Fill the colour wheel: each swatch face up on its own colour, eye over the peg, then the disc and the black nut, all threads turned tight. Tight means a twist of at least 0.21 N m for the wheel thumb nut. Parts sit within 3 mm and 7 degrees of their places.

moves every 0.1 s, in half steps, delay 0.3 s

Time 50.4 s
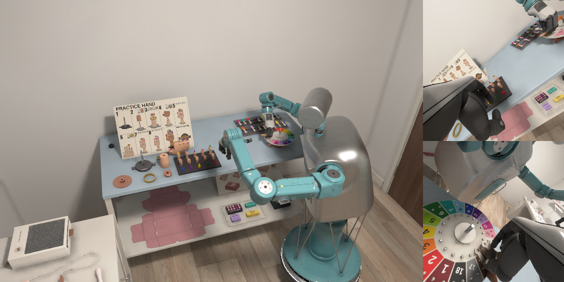C536 R577789661496600500504500400000t517535606i519554608m506544569e631776706 L511764582500600500540500408007t518469606i518437608m506456574e546744499

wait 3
R502504501499502497500
R501506503500504496500
R501506503
R500506500
R499506497
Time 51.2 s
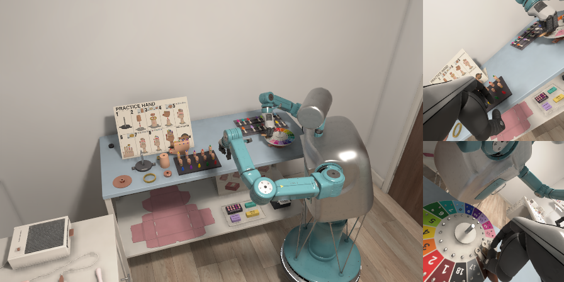C536 R577789661497600500503500400000t517535606i519554608m506544569e631776706 L511764582500600500540500408007t518469606i518437608m506456574e546745499

R499508497
R501510498
R500508500
R500504500
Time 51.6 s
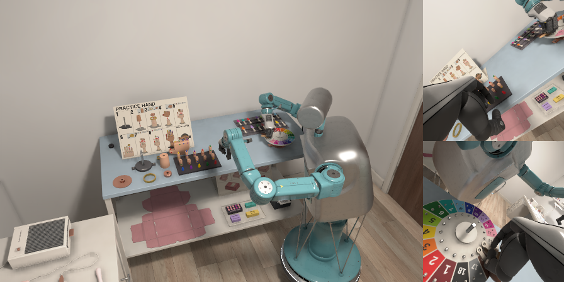C536 R577791661498600500502500400000t517535606i519554608m506544569e631776706 L511764582500600500540500408007t518469606i518437608m506456574e546745499

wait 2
Rt500501499i500499499 L499500502
R500500500t500500501i500499500
Rt500499500i500501500 L499500506
R500498500t500498500i500502500 L498500508500498500500
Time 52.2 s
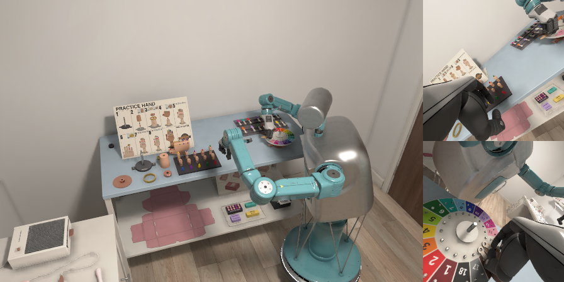C536 R577792660498600500502500400000t517535606i519554608m506544569e632777705 L511764582500600500540500408007t518469606i518437608m506456574e546745499

Rt500497500i500503500
R500496500t500494500i499509500m500500502
R500496500t500496500
R500494500t500499500m500499503
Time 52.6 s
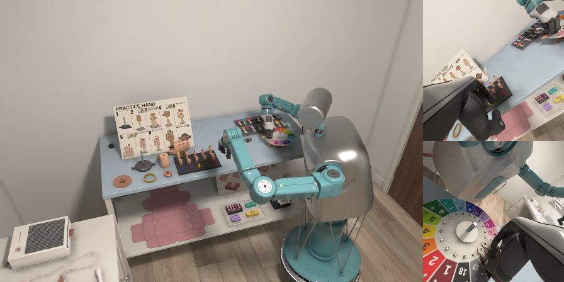C536 R577792660498600500502500400000t517534606i519555608m506544569e632777705 L511764584500600500540500408007t518469606i518437608m506456574e545744500

R500482500m500500504
R500466500500504500500
R497444501500516500500
R492428503499530497500
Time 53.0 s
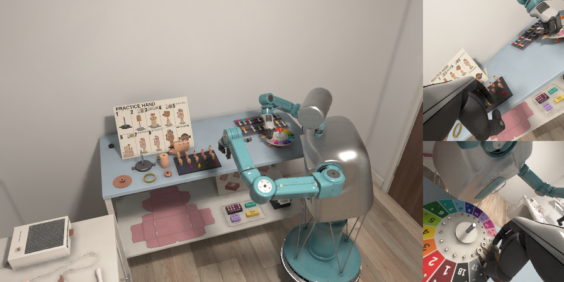C536 R577790660498600500502500400008t517530606i518563608m506543571e632777705 L511764584500600500540500409007t518469606i518437608m506456574e545744500

R482430509499552497500
R469444516498568499500
R455450522498576499500
R444450525498574499500
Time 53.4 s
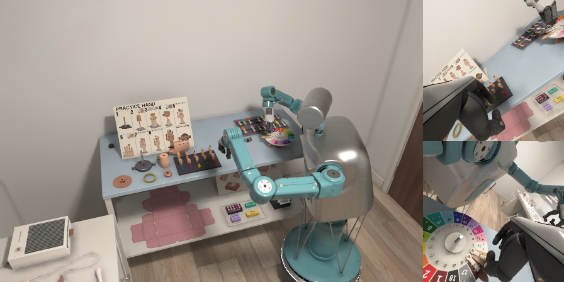C536 R576778661499600501486500401007t517531606i518563608m506543574e630770708 L511764584500600500540500408007t518469606i518437608m506456574e545744500

R450458524500558500500
R461472518500540500500
R478486511500522500500
hold
